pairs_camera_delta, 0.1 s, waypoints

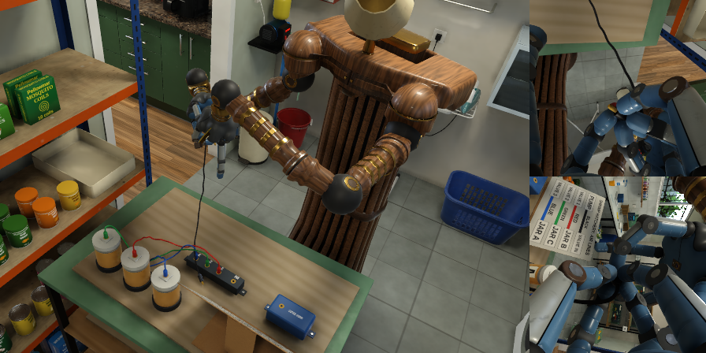R -172 -135 1470, 27 78 -56, -56 -34 -75, 8, tips 0 -15 178, 13 0 179, 0 13 179, -15 -2 179. L -168 -111 1465, -22 40 89, -95 11 -29, 8, tips 0 12 161, 116 0 177, 0 -15 162, -115 0 177. Base. Camera 1364, 11 -76 -65

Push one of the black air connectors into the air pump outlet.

R: position x=+0 y=-1 z=+0 rotation rx=-0.1 ry=-0.1 rz=+0.0 grip=-8 thumb thumb_x=+0 thumb_y=+19 thumb_z=-12 index index_x=-29 index_y=+0 index_z=-19 middle middle_x=+0 middle_y=-29 middle_z=-19 ring ring_x=+28 ring_y=+2 ring_z=-19 | L: position x=+0 y=+1 z=+1 rotation rx=+0.0 ry=+0.1 rz=+0.0 grip=-8 thumb thumb_x=+0 thumb_y=-1 thumb_z=-1 index index_x=+0 index_y=+0 index_z=+0 middle middle_x=+0 middle_y=+2 middle_z=-1 ring ring_x=+0 ring_y=+0 ring_z=+0 | base forward=+0 left=+1 turn_left=+0.0
